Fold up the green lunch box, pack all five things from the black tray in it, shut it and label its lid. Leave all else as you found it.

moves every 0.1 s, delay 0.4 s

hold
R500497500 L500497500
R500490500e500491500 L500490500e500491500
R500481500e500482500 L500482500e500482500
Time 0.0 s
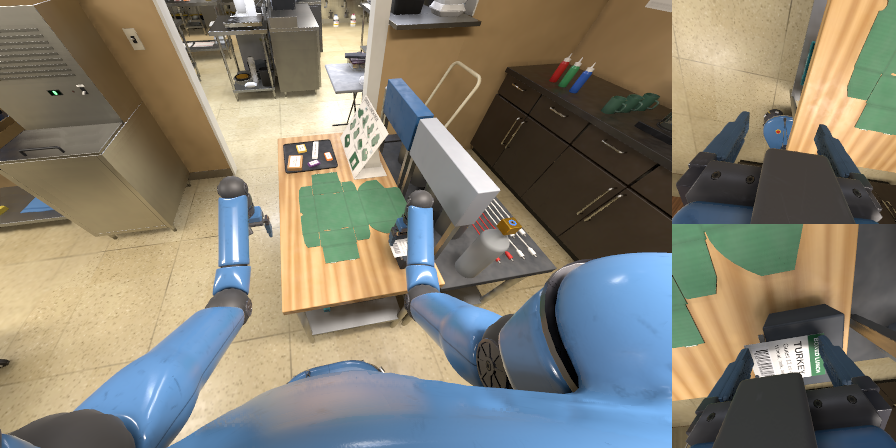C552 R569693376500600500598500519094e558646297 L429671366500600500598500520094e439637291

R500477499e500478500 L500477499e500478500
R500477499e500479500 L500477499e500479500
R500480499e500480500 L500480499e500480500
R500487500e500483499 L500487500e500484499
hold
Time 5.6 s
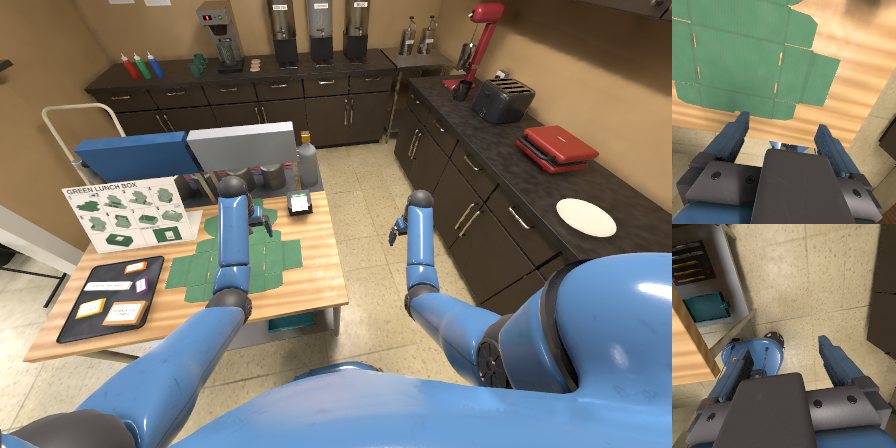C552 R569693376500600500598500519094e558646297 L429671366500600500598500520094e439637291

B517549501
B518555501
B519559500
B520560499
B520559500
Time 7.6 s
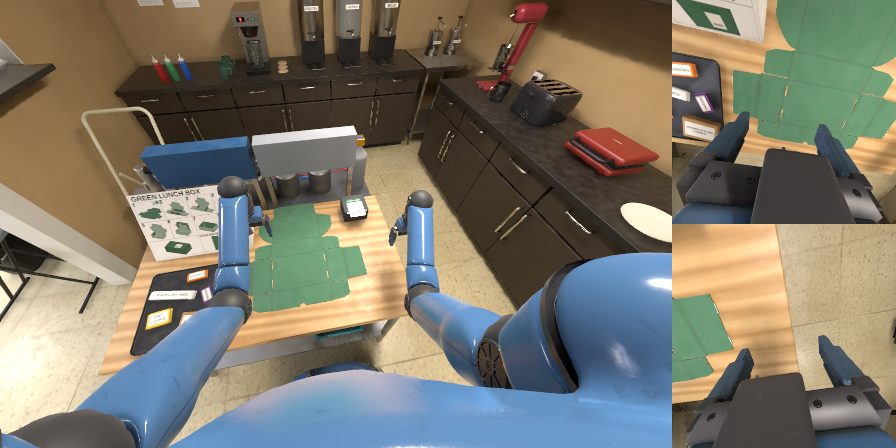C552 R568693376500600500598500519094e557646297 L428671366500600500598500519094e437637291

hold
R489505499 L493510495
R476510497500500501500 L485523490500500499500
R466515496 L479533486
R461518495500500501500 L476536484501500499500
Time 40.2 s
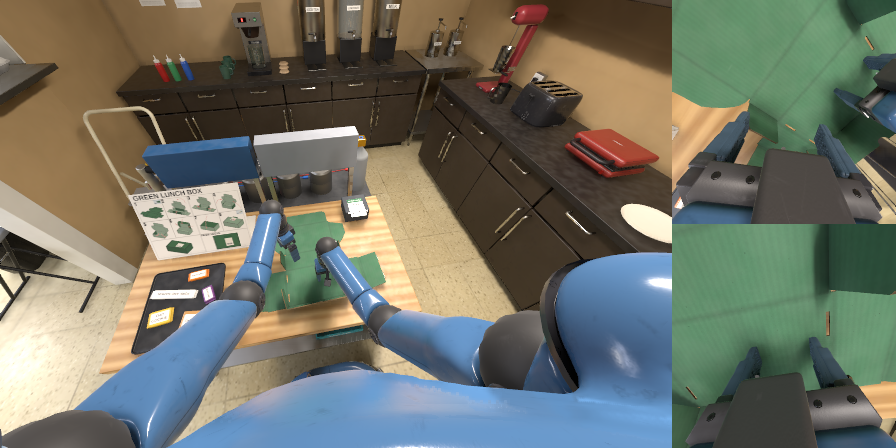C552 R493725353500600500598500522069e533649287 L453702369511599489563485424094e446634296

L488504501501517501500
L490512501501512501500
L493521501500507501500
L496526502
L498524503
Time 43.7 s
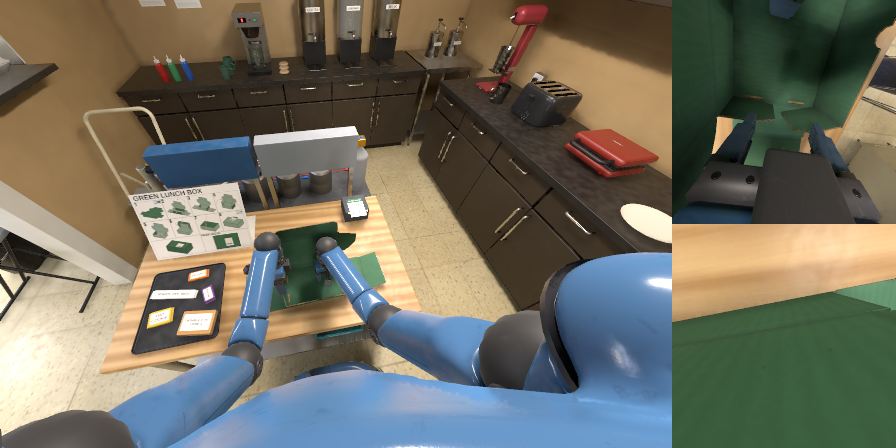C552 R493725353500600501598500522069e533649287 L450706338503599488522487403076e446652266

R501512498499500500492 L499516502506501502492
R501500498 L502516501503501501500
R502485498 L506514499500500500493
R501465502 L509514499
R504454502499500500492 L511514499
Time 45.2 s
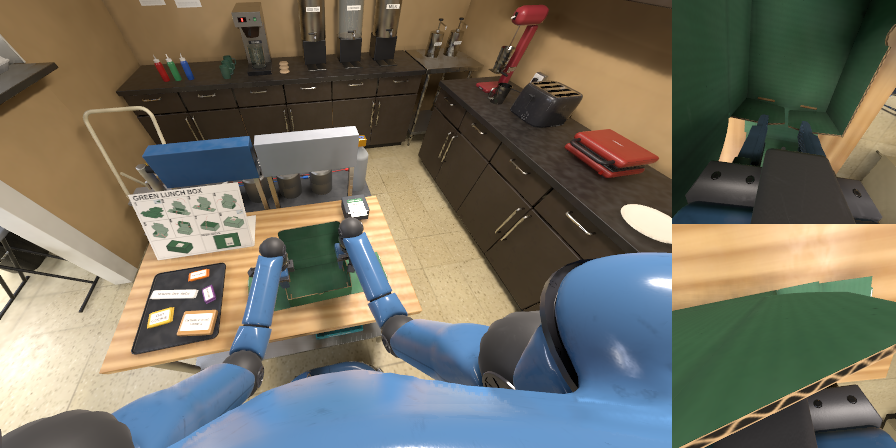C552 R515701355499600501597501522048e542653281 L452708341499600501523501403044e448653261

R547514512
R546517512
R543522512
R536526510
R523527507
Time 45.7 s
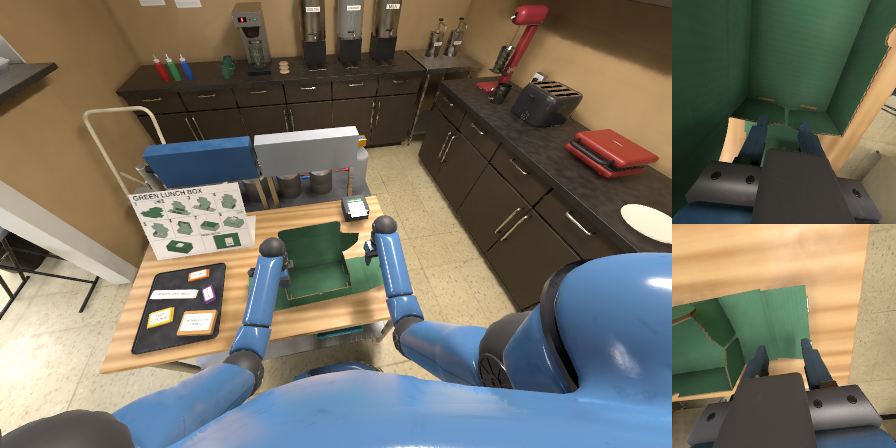C552 R542704359499600500597501522048e549653280 L452708341498600501523501403044e448653261

R509525504
R502516502
R500506502
hold
hold
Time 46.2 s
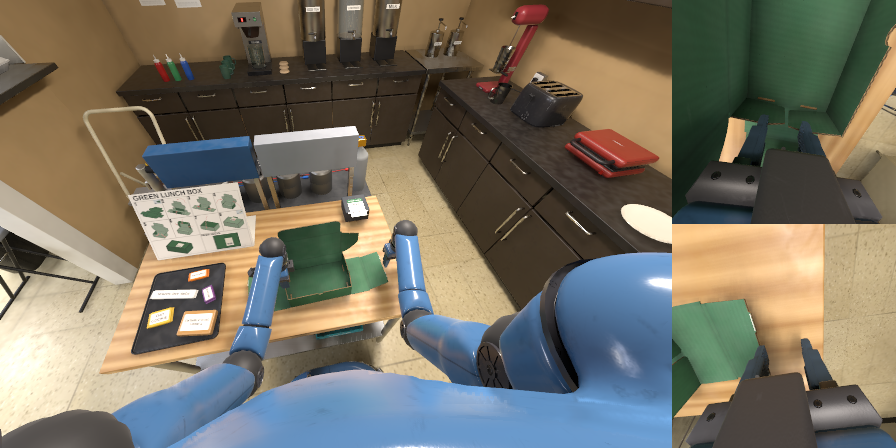C552 R560717364499600500597501522048e554652284 L452708341498600501523501403044e448653261

hold
hold
R500502503
hold
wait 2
R501503502 L504513499497501498506
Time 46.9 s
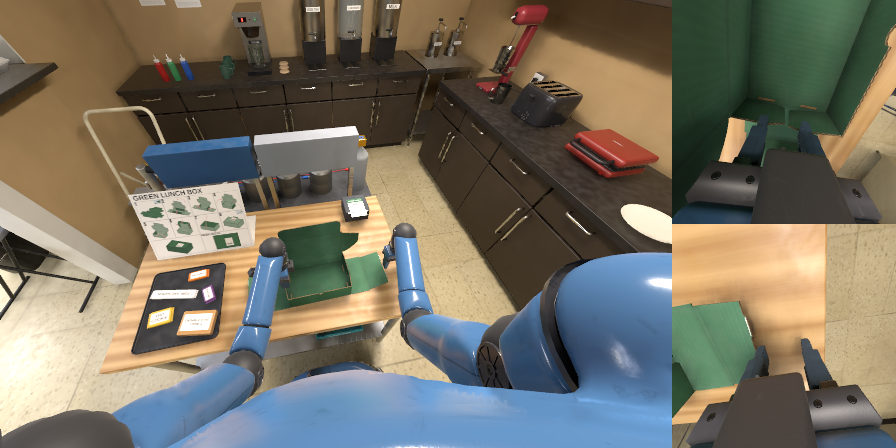C552 R560719364500600500598500522048e554652285 L452708341498600501523501403044e448653261

R502504502
R502505502
R501506502 L503513499
R501506502499500500500 L501513499
R501505502 L501513499
R500504502 L503513499
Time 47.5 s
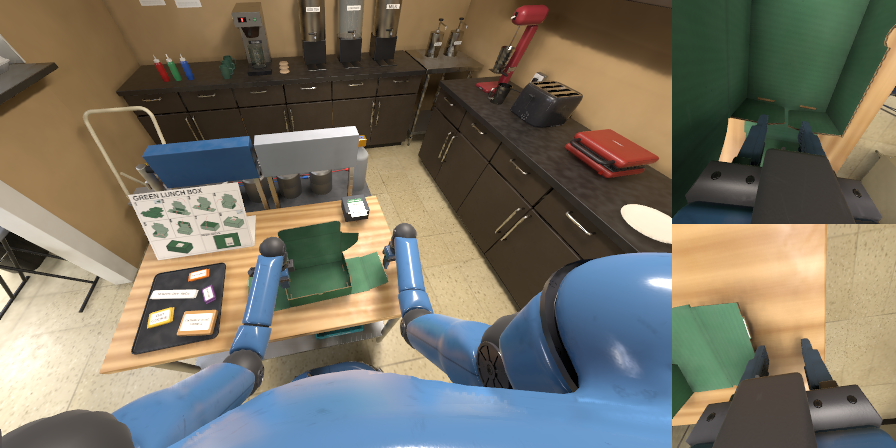C552 R561720364500600501598500522048e554652285 L452708341499600500522501403048e448653262

R500504501 L505513500
R500504501 L507513500
L507513500
R500502502 L505513500
hold
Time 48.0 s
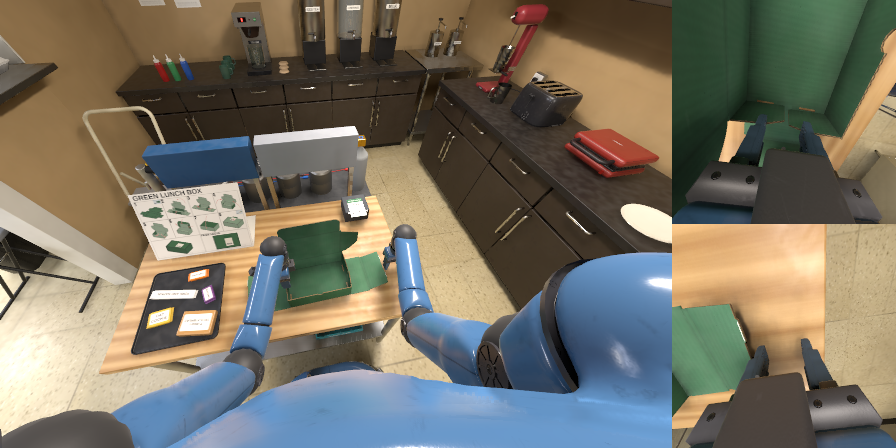C552 R561722364500600500598500522048e554652286 L453708341500600500522500402048e448653262

hold
hold
hold
hold
R498501501
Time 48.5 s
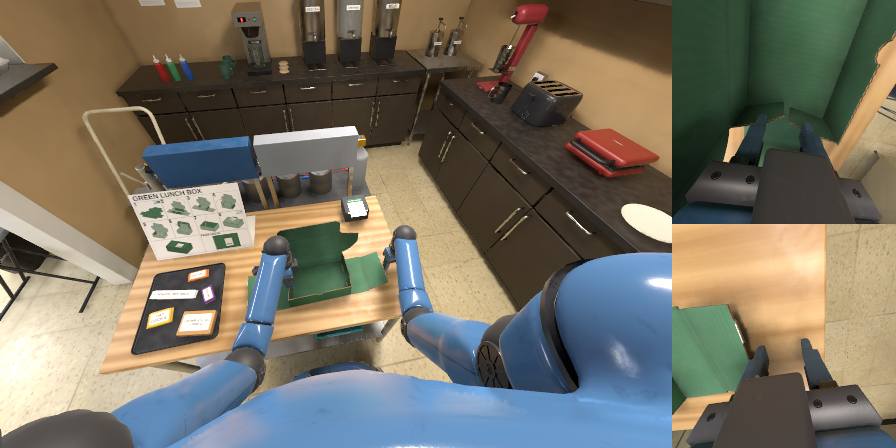C552 R561723363500600500598500522048e554652285 L455708342500600500522500402049e448652263

hold
hold
hold
L499512498498500500509
hold
hold
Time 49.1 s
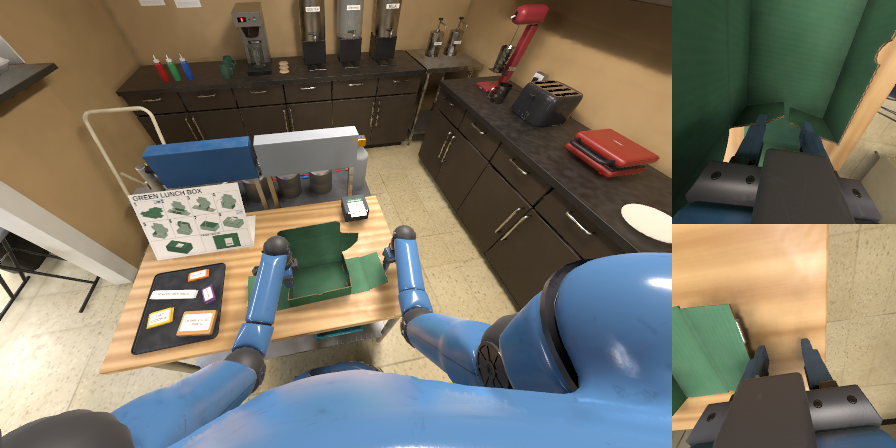C552 R561723363500600500598500522048e554652285 L456708342500600500522500402049e448652263

hold
hold
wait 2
L498513499
L498513500
L498512501
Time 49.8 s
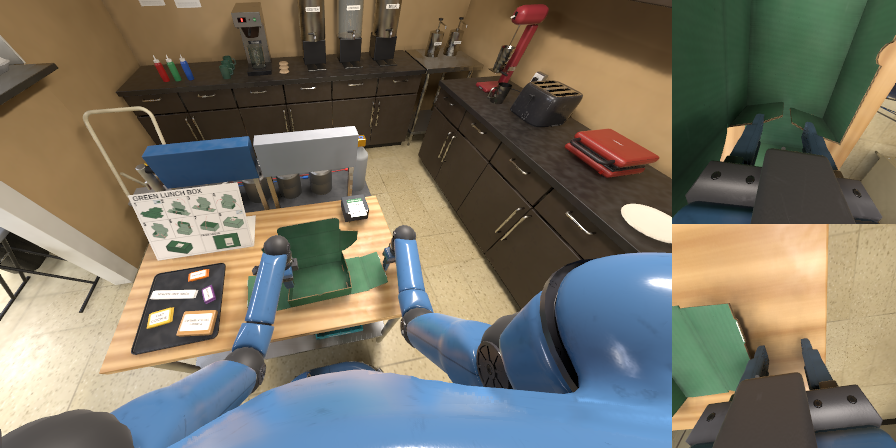C552 R561723363500600500598500522048e554652285 L456707342500600500522500402056e448652263

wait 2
R496500501
R493500500
R492500500
R492498501
R492492501
R491486501
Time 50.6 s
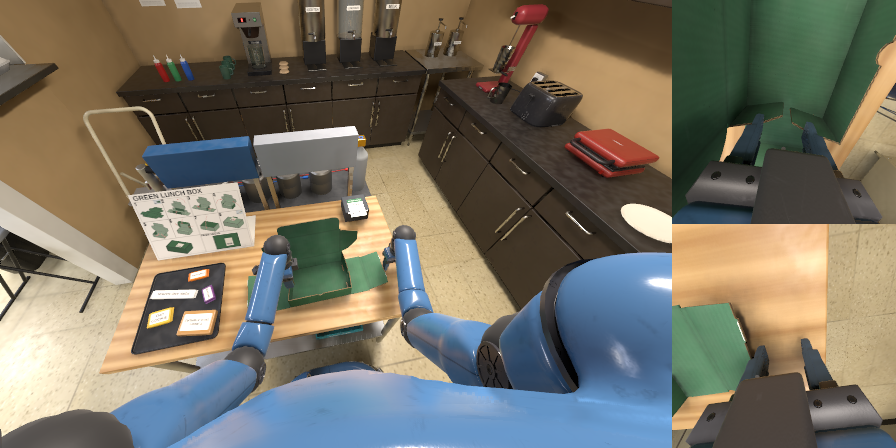C552 R560723363500600500598500522048e554652285 L456707342500600500522500402056e448652263

R487481500
R484478499
R480476498500501500500
R476475497
R471476497
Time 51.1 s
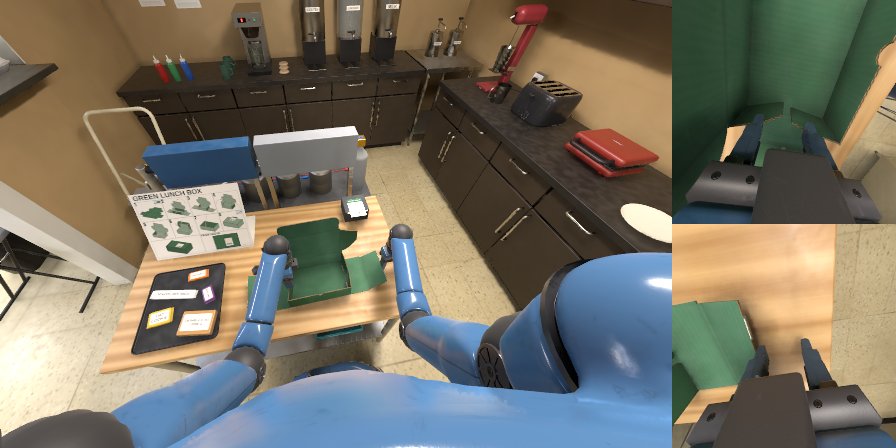C552 R556718363500600500598500522047e552652284 L455707342500600500522500402056e448652263

R468479496499500500531
R466482496500500502500
R466486497502500504500
R469492499504501509500
R472497501507501513500
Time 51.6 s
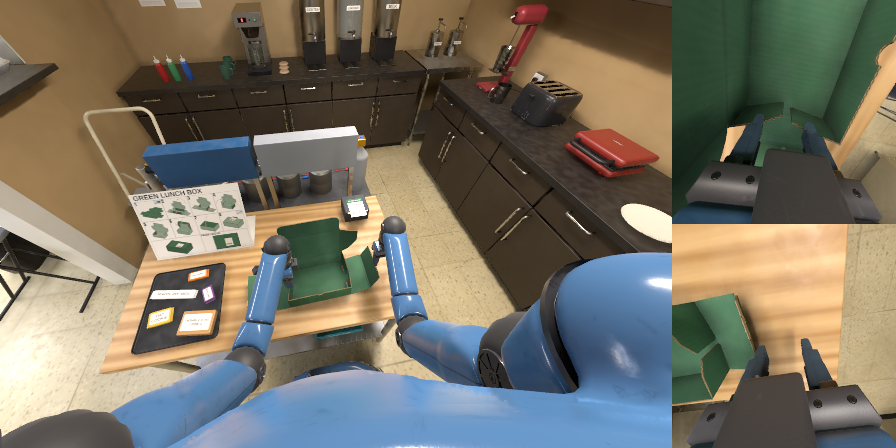C552 R546705360500600500598500521047e550653281 L455707342500600500522500402056e448652263

R472501502509501515500
R469503502510502515500
R469507502510503514500
R470511502509503513500
R473516501508503511500
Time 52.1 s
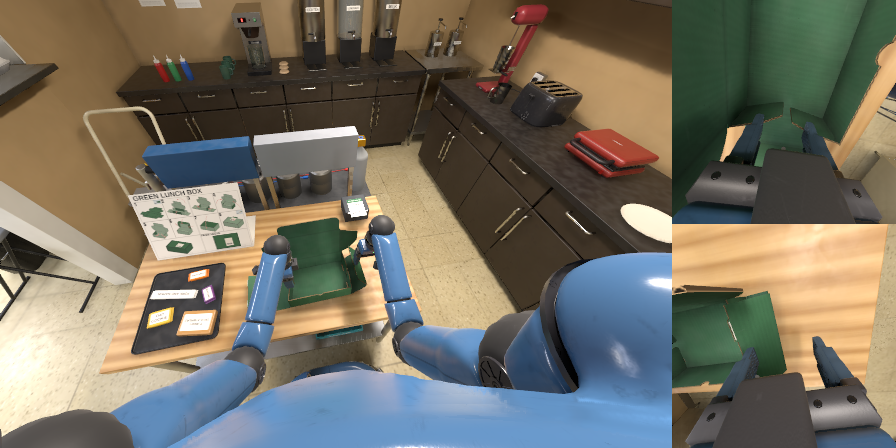C552 R529698357488599507597510521078e548654277 L456707342500600500522500402056e448652263

R476519501507503509492
R481514500504502505500
R486507500
R488503500500500500492
R488503500500500499500
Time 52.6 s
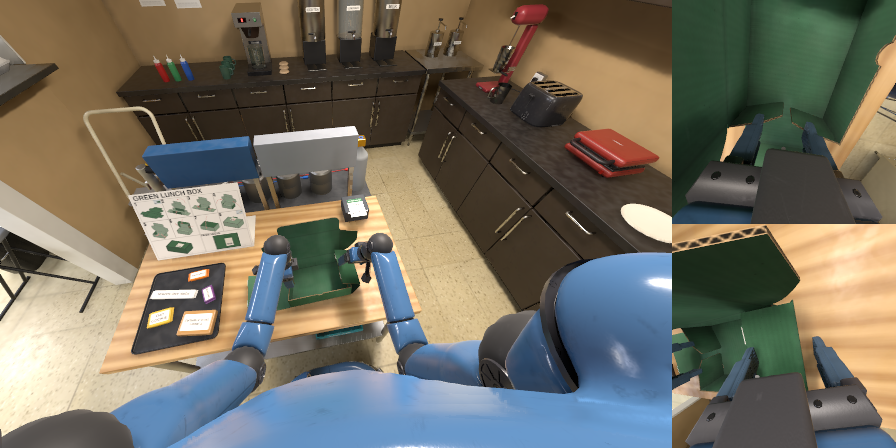C552 R513702357465590525593531520078e550656265 L456707342500600500522500402056e448652263

R491508500501500493495
R495513501502500487500
R496517501503499485500
R496518502503499485500
R497516502502500486500
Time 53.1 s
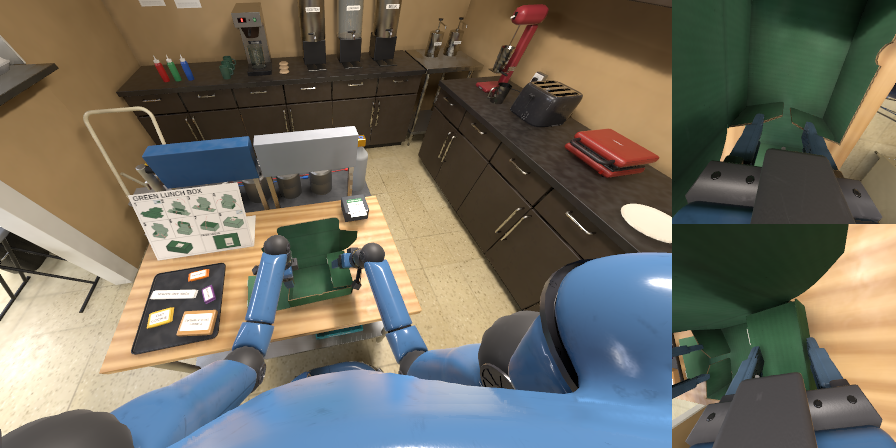C552 R505705356461587530592534520063e550657262 L456707342500600500522500402056e448652263

R497514502502500488500
R497510502501500493500
hold
hold
hold
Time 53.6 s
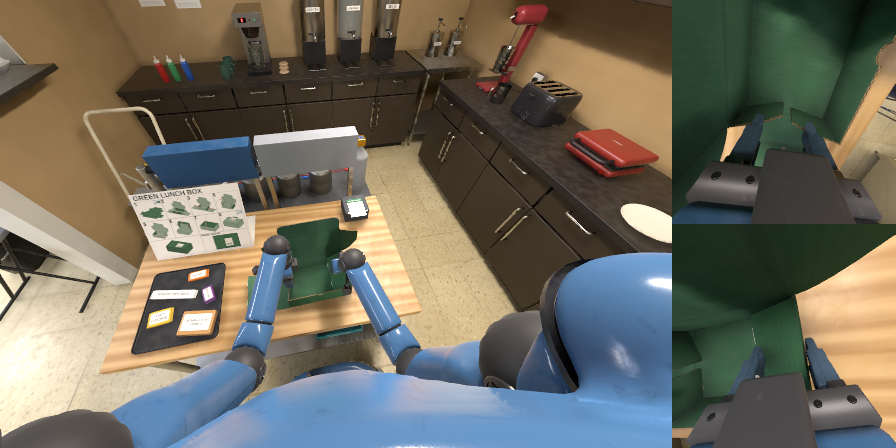C552 R504711356486592536597507521059e548656264 L455707342500600500522500402056e448652263

R500511502499500499500
R503518503500500498489
R506519504500500497500
R508515504500500496472
R508512504501500496500
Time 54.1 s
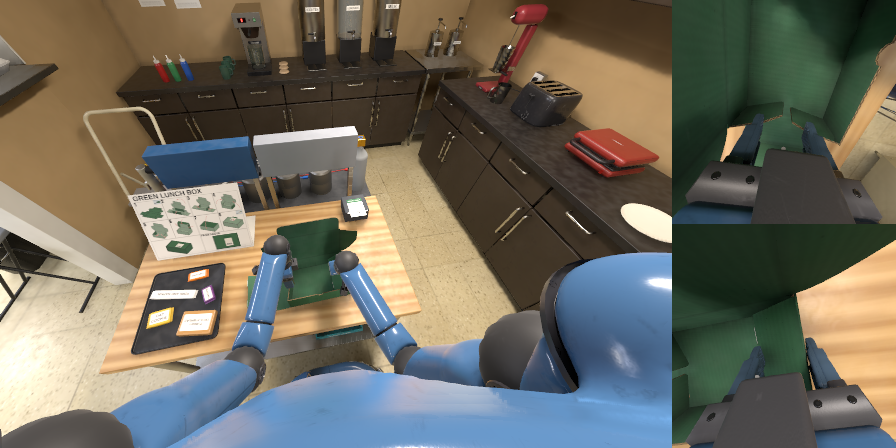C552 R504712356492593537598500521059e547656264 L455707342500600500522500402057e448652263

R506510504501500497490
R503512502500500498490
R503511502499500499469
R503506503499501502500
R503503503499501504500
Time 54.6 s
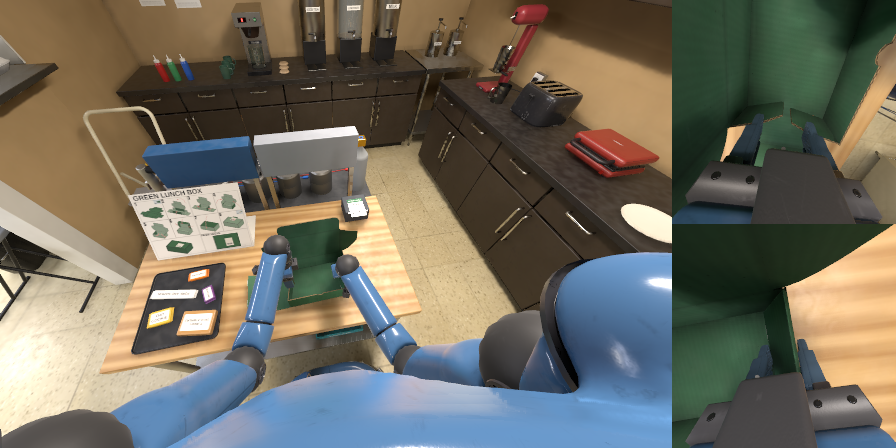C552 R508719357496592538597495522034e547656265 L455707342500600500522500402057e448652263

R504503503499500505500
R504502503499500506500
R501502503499500505500
R501501503499500504500
R501501503500500503500
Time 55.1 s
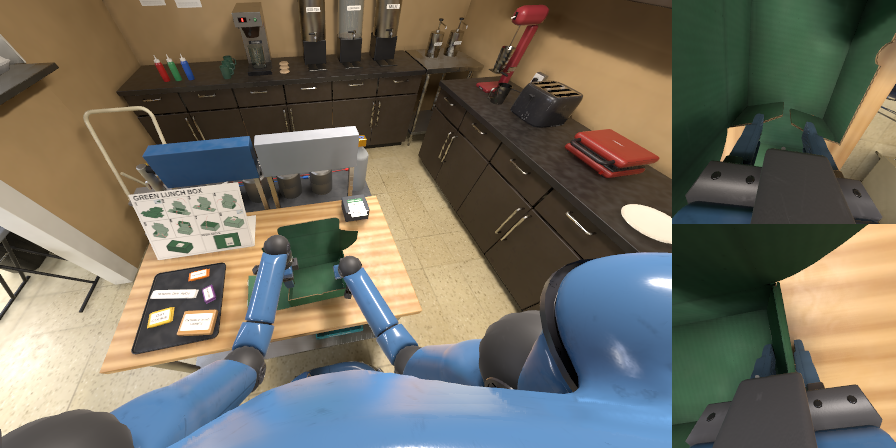C552 R510722357494593537598498521025e548656265 L456707342500600500521500402057e449652263

hold
hold
R501506502500500499506
R501510501501500496500
R501514501501500496500
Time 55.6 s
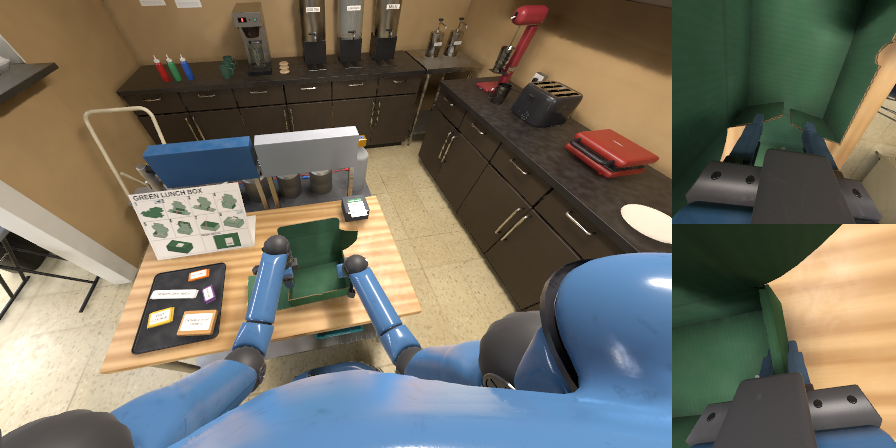C552 R511722357488593535598505522014e549656264 L456707342500600500521500402057e449652263

R502517500501500496506
R502519499501500495500
R503519499501500494506 L499509500
R503520498502500493500 L498495500
R503519498502501493506 L497481500498499499497
